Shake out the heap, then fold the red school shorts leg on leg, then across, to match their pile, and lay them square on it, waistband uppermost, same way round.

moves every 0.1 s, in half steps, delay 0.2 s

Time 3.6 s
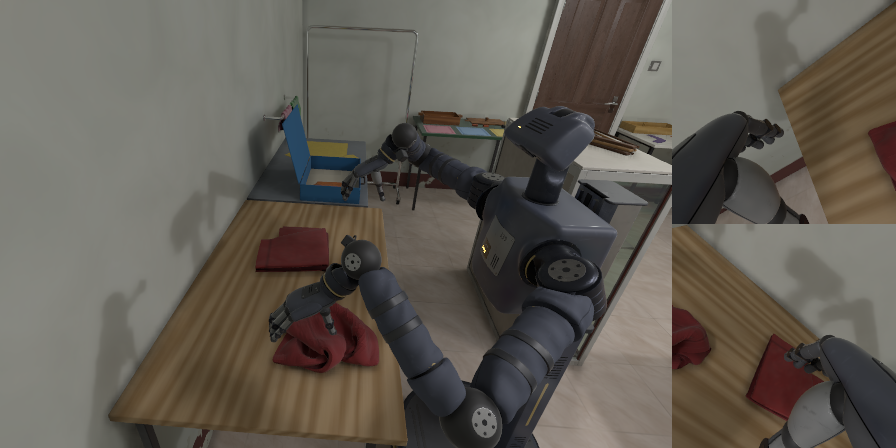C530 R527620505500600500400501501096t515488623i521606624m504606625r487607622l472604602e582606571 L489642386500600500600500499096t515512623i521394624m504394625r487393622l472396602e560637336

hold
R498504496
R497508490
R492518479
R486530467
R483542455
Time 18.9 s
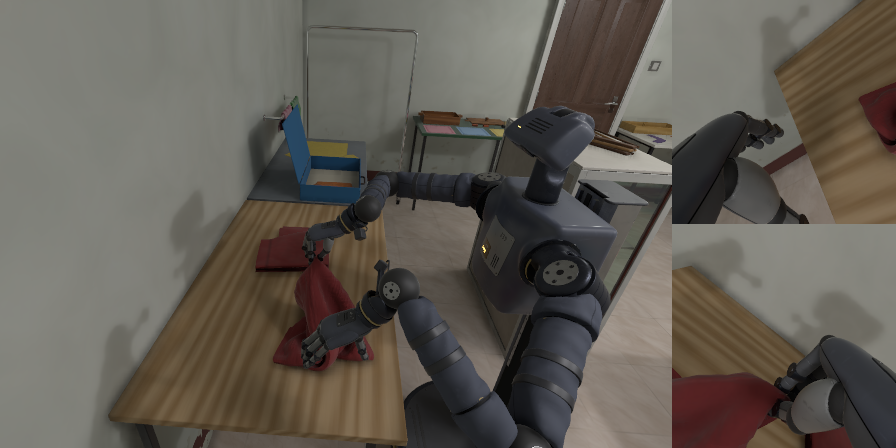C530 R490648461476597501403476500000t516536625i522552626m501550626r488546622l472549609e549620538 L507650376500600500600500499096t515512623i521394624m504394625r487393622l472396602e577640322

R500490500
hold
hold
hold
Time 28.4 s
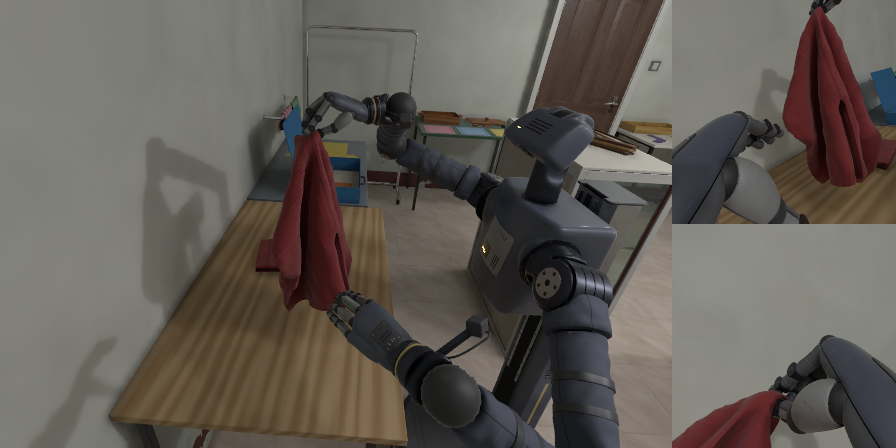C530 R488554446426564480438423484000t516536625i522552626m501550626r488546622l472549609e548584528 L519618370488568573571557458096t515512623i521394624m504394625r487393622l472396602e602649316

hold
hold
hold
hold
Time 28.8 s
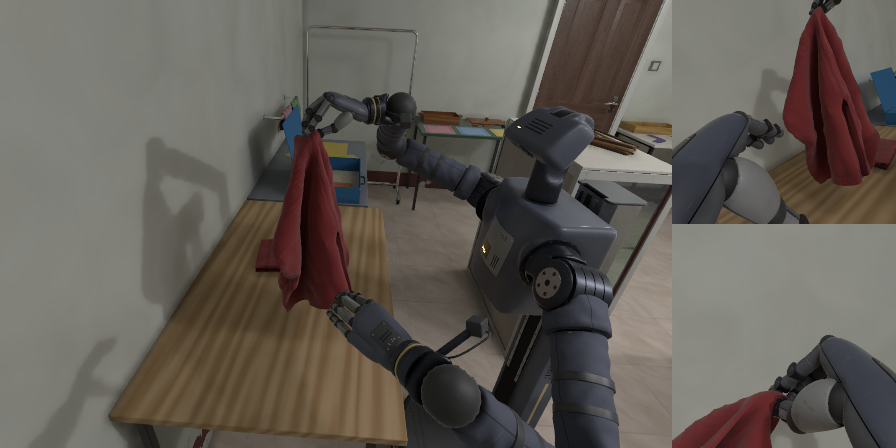C530 R488554446426564480438423484000t516536625i522552626m501550626r488546622l472549609e548584528 L519618370488568573571557458096t515512623i521394624m504394625r487393622l472396602e602649316

hold
hold
hold
hold
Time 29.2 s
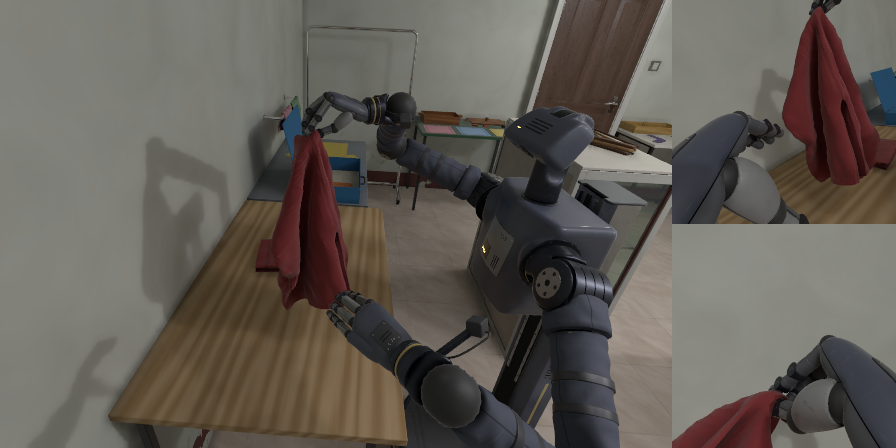C530 R488554446426564480438423484000t516536625i522552626m501550626r488546622l472549609e548584528 L519618370488568573571557458096t515512623i521394624m504394625r487393622l472396602e602649316

hold
hold
hold
hold
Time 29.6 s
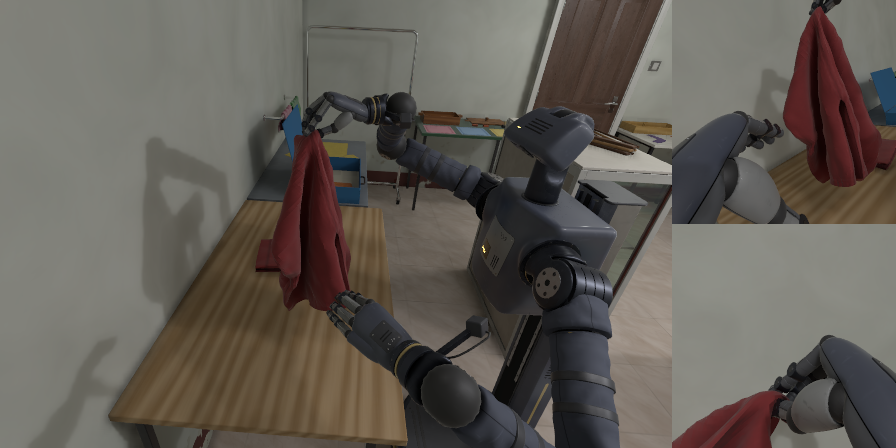C530 R488554446426564480438423484000t516536625i522552626m501550626r488546622l472549609e548584528 L519618370488568573571557458096t515512623i521394624m504394625r487393622l472396602e602649316

hold
hold
hold
hold
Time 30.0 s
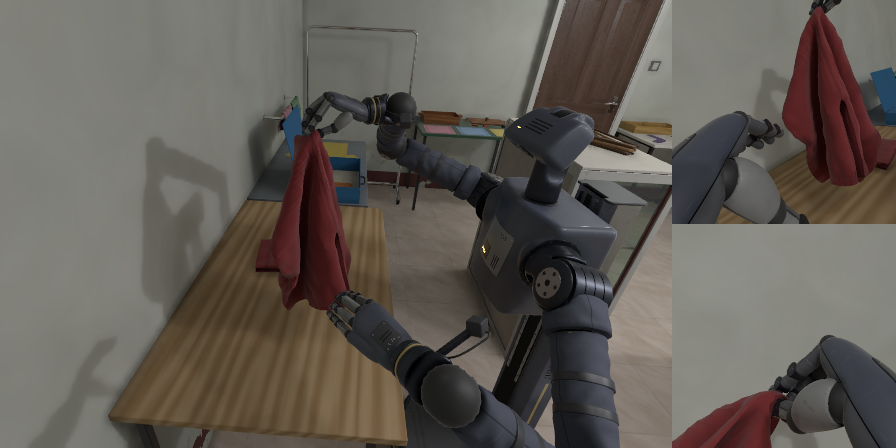C530 R488554446426564480438423484000t516536625i522552626m501550626r488546622l472549609e548584528 L519618370488568573571557458096t515512623i521394624m504394625r487393622l472396602e602649316

hold
hold
hold
hold
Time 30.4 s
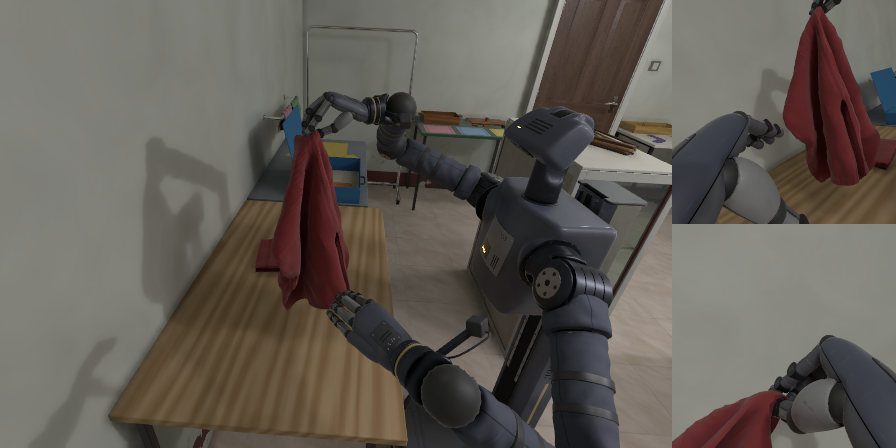C530 R488554446426564480438423484000t516536625i522552626m501550626r488546622l472549609e548584528 L519618370488568573571557458096t515512623i521394624m504394625r487393622l472396602e602649316

hold
hold
hold
hold
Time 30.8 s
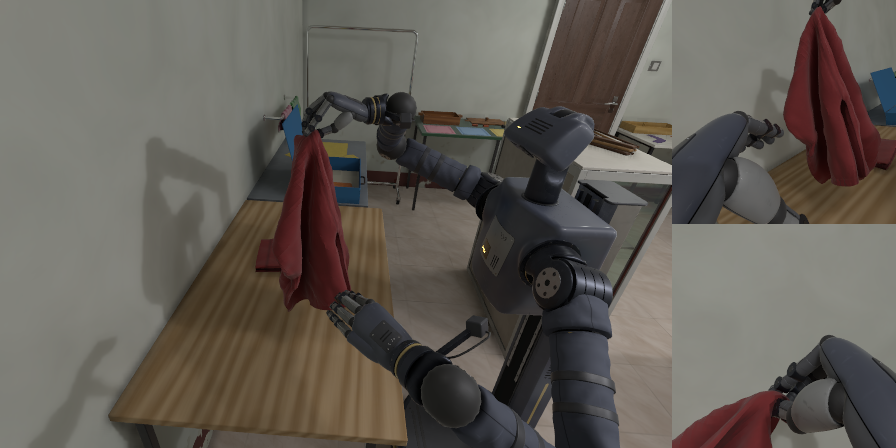C530 R488554446426564480438423484000t516536625i522552626m501550626r488546622l472549609e548584528 L519618370488568573571557458096t515512623i521394624m504394625r487393622l472396602e602649316

hold
hold
hold
hold
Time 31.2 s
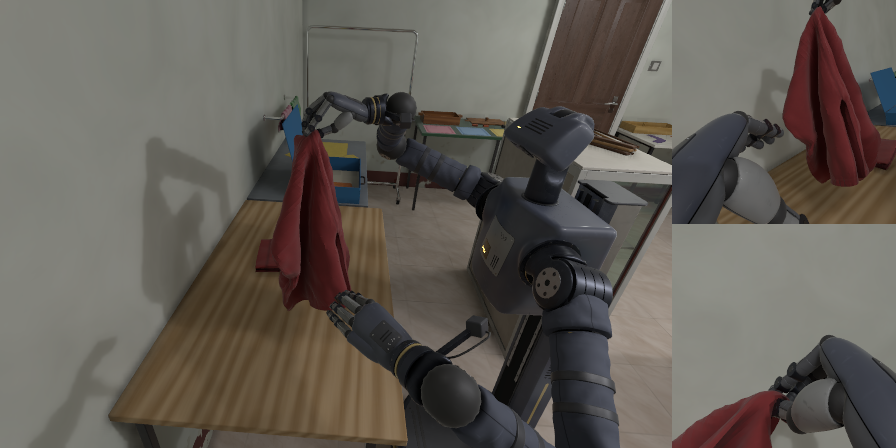C530 R488554446426564480438423484000t516536625i522552626m501550626r488546622l472549609e548584528 L519618370488568573571557458096t515512623i521394624m504394625r487393622l472396602e602649316

hold
hold
hold
hold
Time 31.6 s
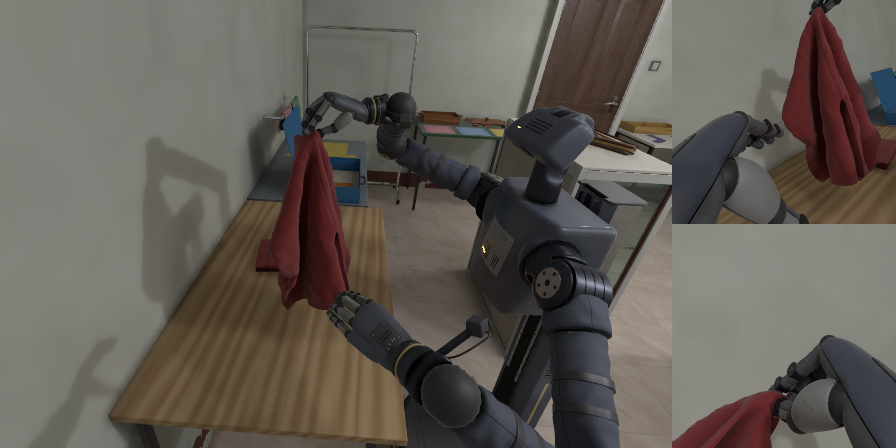C530 R488554446426564480438423484000t516536625i522552626m501550626r488546622l472549609e548584528 L519618370488568573571557458096t515512623i521394624m504394625r487393622l472396602e602649316

hold
hold
hold
hold
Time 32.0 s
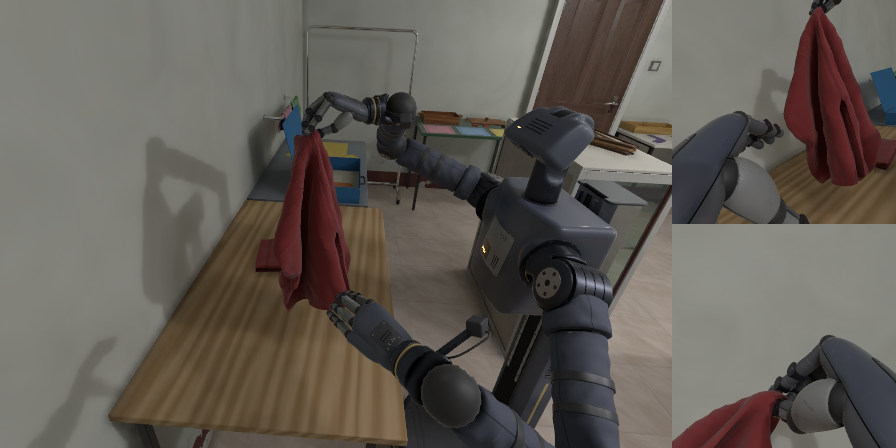C530 R488554446426564480438423484000t516536625i522552626m501550626r488546622l472549609e548584528 L519618370488568573571557458096t515512623i521394624m504394625r487393622l472396602e602649316

hold
hold
hold
hold
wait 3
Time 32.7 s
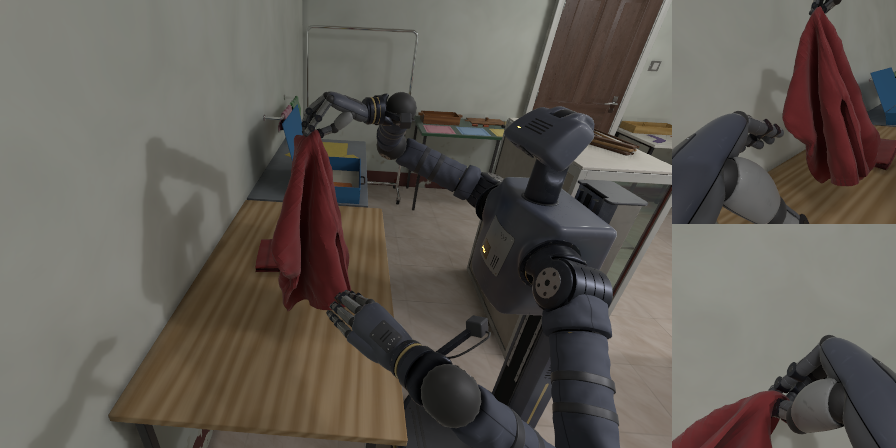C530 R488554446426564480438423484000t516536625i522552626m501550626r488546622l472549609e548584528 L519618370488568573571557458096t515512623i521394624m504394625r487393622l472396602e602649316

hold
hold
hold
hold
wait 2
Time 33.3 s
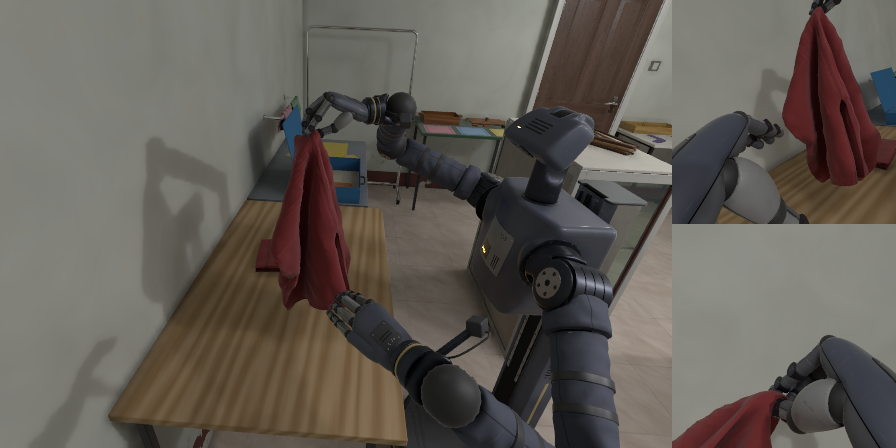C530 R488554446426564480438423484000t516536625i522552626m501550626r488546622l472549609e548584528 L519618370488568573571557458096t515512623i521394624m504394625r487393622l472396602e602649316

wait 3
R502498500500498500500
R504498502500494500500
R504498502500490500500
R506500504500484500500
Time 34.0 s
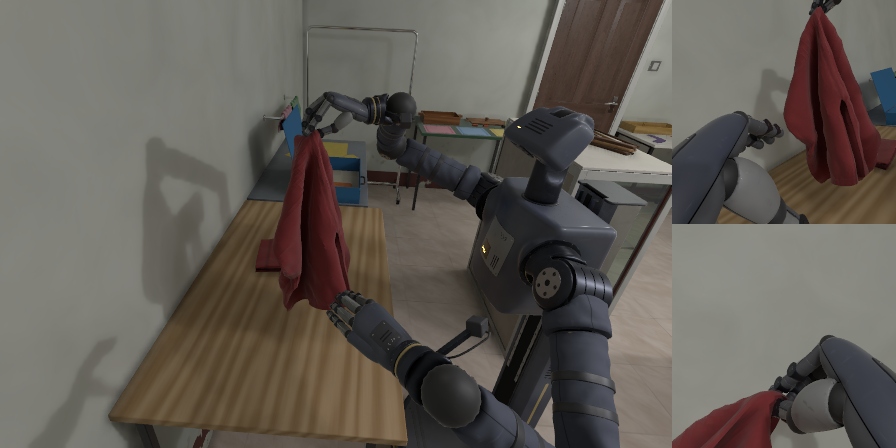C530 R488554446426564480438423483000t516536625i522552626m501550626r488546622l472549609e548584529 L519618370488568573571557458096t515512623i521394624m504394625r487393622l472396602e602649316

R508500505500480500500
R510500505500478500500
R510498503500476500500
R510500503500476498500
